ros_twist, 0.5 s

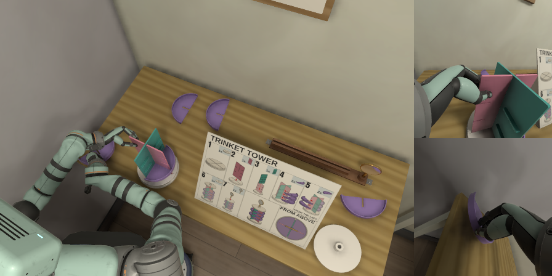R 467 118 53, 31 -6 -95, 72 66 19, 0, tips 13 35 104, 20 45 105, 5 44 106. L 482 -61 192, -26 -78 -57, -93 35 -7, 0, tips 15 -32 104, 24 -43 106, 6 -44 105. Base. Camera -21 -401 1222, 45 7 -89, 3 -100 -6

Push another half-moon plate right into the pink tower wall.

right_twist: {linear: {x: -0.213, y: -0.051, z: 0.054}, angular: {x: 0.42, y: 0.39, z: 0.39}}
right_gripper: {position: 0.000}
right_thumb: {thumb_x: 0.000, thumb_y: 0.000, thumb_z: 0.000}
right_index: {index_x: 0.000, index_y: 0.000, index_z: 0.000}
right_middle: {middle_x: 0.000, middle_y: 0.000, middle_z: 0.000}
left_twist: {linear: {x: 0.001, y: 0.000, z: -0.001}, angular: {x: 0.00, y: 0.00, z: 0.00}}
left_gripper: {position: 0.000}
left_thumb: {thumb_x: 0.000, thumb_y: 0.000, thumb_z: 0.000}
left_index: {index_x: 0.000, index_y: 0.000, index_z: 0.000}
left_middle: {middle_x: 0.000, middle_y: 0.000, middle_z: 0.000}
cmd_vel: {linear: {x: 0.000, y: 0.000}, angular: {z: 0.000}}
